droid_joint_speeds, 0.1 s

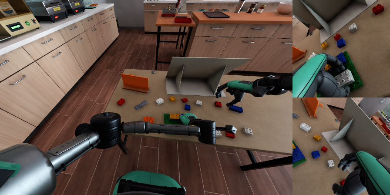R joints 20 50 1 109 62 -77 -10, 511 -326 878, 0 1 -100, 89 45 1, 42, tips 15 18 124, 24 75 125, 6 75 125, -10 40 66, -22 39 60. L joints 58 -5 -87 85 13 -93 92, 409 -173 747, -1 -2 -100, -100 -9 1, 40, tips 15 -19 124, 24 -74 125, 7 -74 125, -10 -40 60, -22 -40 54. Torso joints 218. Base. Head 7 40. Camera 151 10 1264, 65 9 -75, 12 -99 -2

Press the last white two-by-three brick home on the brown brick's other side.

[0.00, 0.00, 0.00, 0.00, 0.00, 0.00, 0.00, 0.56, 0.000, 0.000, 0.000, 0.000, 0.000, 0.000, 0.000, 0.000, 0.000, 0.000, 0.000, 0.000, 0.000, 0.000, 0.000, 0.14, 0.01, 0.04, 0.10, 0.13, -0.13, 0.02, 0.56, 0.010, 0.006, 0.000, -0.004, -0.012, 0.000, 0.000, -0.015, 0.003, 0.000, 0.000, 0.000, 0.000, 0.000, 0.000, -0.001, 0.000, 0.000, 0.00, 0.00, 0.00]
